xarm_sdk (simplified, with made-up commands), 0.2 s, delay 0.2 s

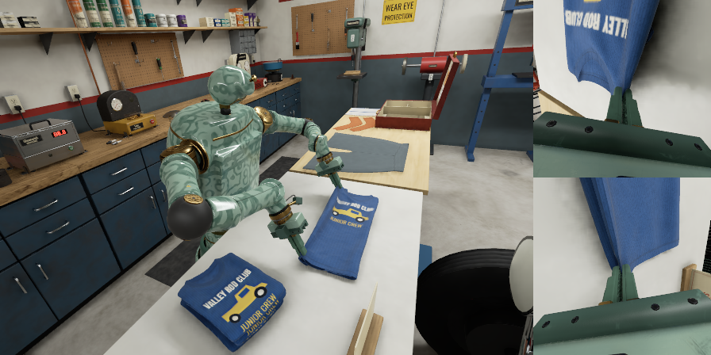R 478 -177 44, 45 0 -89, 89 0 45, 4. L 473 264 43, 45 -1 -89, -89 0 -45, 4. Base. Camera 732 -768 631, -46 77 -45, 88 48 -8
right.set_servo_cartesian([478.3, -177.3, 43.6, 153.0, 0.2, 89.9])
right.set_gripper_position(29)
left.set_servo_cartesian([473.2, 264.5, 42.9, -153.0, -0.5, -90.4])
left.set_gripper_position(28)
base.move(0.0, 0.0, 0.0)

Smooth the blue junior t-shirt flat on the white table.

right.set_servo_cartesian([465.7, -178.0, 30.7, 153.0, 0.2, 89.9])
right.set_gripper_position(18)
left.set_servo_cartesian([460.3, 264.1, 30.6, -152.9, -0.4, -90.4])
left.set_gripper_position(14)
